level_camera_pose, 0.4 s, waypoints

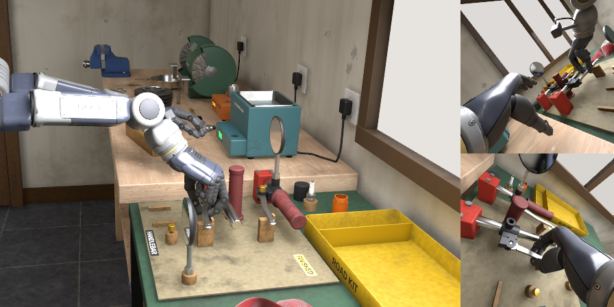R -31 475 1041, 4 100 3, 100 -4 -8, 6, tips 15 36 124, 24 56 126, 6 58 125, -10 43 56, -22 42 51. L -97 419 1272, 62 71 -35, -62 71 35, 96, tips 15 12 123, 21 -106 124, 4 -106 125, -13 -107 122, -28 -104 102. Base. Camera 544, 1 32 95, 100 -4 0
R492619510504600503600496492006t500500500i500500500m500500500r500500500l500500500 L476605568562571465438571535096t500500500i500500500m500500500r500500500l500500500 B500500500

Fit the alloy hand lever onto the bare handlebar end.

R493619513504600506600497492000t501512496i499494498m499496498
